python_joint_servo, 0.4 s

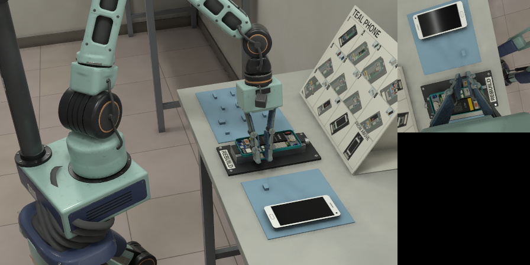R joints -23 21 -54 122 10 44 76, 364 -204 54, -6 -16 -99, -92 39 0, 16. Torso joints 302. Base. Camera -418 -1051 862, 48 69 -54, 80 -60 -5
arm.servo_j([-0.393, 0.366, -0.942, 2.132, 0.178, 0.771, 1.335])
arm.gripper.move(0.016)
torso.move(0.302)
base.move(0.000, 0.000, 0.000)

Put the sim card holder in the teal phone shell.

arm.servo_j([-0.418, 0.366, -0.940, 2.131, 0.178, 0.777, 1.362])
arm.gripper.move(0.012)
